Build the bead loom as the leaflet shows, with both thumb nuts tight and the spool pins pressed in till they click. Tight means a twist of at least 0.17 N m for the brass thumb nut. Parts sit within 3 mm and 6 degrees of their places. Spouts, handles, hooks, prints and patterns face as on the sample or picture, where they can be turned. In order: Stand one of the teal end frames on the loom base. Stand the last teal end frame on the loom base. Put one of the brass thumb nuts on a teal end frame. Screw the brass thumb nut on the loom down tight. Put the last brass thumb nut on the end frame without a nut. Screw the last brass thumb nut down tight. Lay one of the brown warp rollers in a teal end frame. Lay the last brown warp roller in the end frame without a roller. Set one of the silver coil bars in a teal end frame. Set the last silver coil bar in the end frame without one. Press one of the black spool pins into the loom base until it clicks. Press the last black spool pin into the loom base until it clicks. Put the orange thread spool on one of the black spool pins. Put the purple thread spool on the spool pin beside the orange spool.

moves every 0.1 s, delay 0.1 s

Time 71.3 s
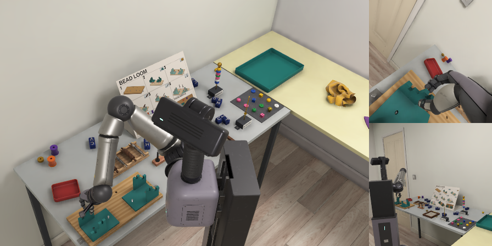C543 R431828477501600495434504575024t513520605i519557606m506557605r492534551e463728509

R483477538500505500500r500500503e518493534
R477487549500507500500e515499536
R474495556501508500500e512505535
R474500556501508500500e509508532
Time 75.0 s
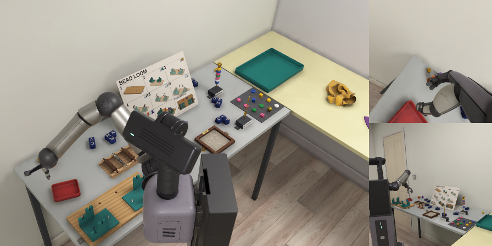C543 R382823518500600497456503590040t513513605i519566605m506566605r492534555e451736522

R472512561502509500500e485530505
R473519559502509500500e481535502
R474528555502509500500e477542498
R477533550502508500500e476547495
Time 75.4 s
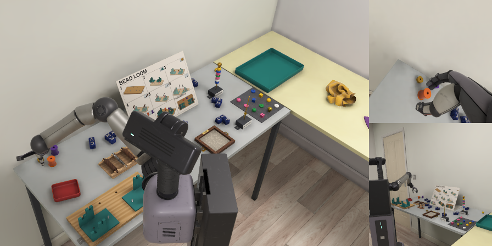C543 R372827538500600498466502594040t513513605i519566605m506566605r492534555e446745524

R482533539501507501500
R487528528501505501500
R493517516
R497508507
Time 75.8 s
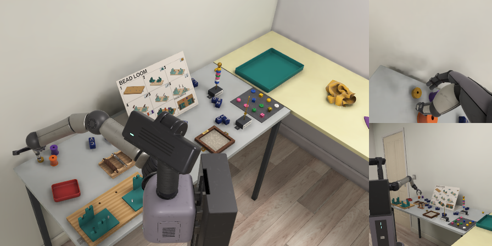C543 R365836551500600499473501596040t513513605i519566605m506566605r492534555e439759522

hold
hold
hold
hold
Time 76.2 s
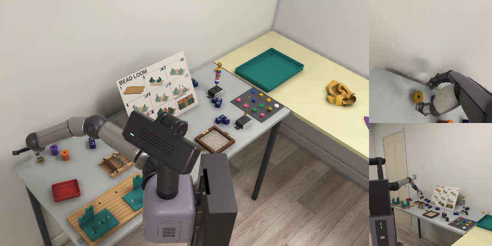C543 R364840554500600500475500597040t513513605i519566605m506566605r492534555e438762521

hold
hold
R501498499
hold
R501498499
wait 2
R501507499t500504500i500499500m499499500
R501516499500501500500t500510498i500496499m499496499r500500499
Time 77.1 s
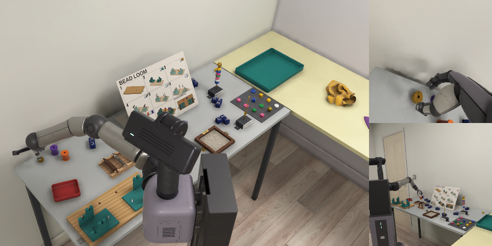C543 R364840554500600500475500597040t513513605i519566605m506566605r492534555e438762521

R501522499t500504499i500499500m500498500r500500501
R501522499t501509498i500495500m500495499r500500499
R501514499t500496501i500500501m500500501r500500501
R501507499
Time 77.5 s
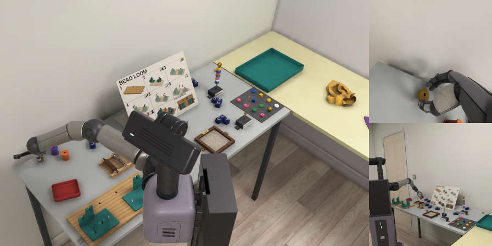C543 R364846554500600500476500597031t513520604i519563605m505563605r492534555e437766520

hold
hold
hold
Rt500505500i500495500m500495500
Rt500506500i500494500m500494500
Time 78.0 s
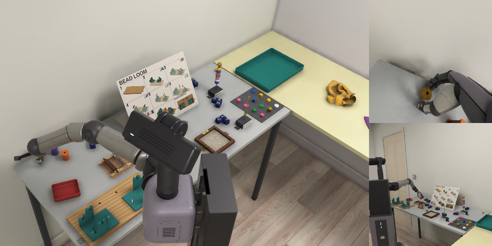C543 R364848554500600500476500597035t513516605i519563606m505563606r492534556e436768519

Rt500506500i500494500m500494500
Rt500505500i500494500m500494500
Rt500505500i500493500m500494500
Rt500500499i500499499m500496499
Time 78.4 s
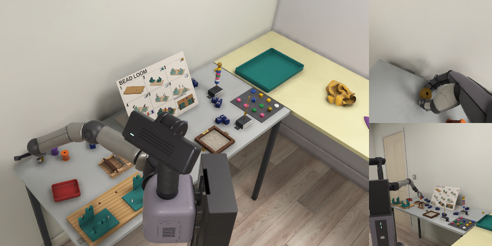C543 R364848554500600500476500597023t513521605i520557606m505557606r492534556e436768519

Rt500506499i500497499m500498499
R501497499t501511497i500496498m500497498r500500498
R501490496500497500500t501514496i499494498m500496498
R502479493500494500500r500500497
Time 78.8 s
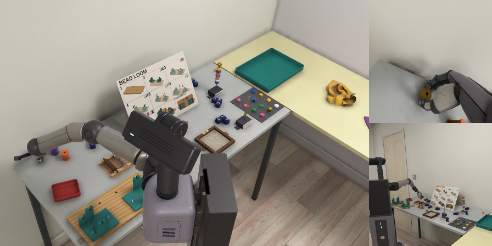C543 R364847554500600500475500597021t512522605i520556605m505555606r492534555e436768520

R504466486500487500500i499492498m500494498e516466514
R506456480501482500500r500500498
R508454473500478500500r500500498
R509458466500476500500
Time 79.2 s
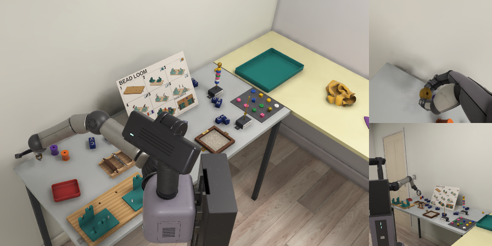C543 R365839551500600500465500594020t512523604i520556605m505555605r492534552e440758523

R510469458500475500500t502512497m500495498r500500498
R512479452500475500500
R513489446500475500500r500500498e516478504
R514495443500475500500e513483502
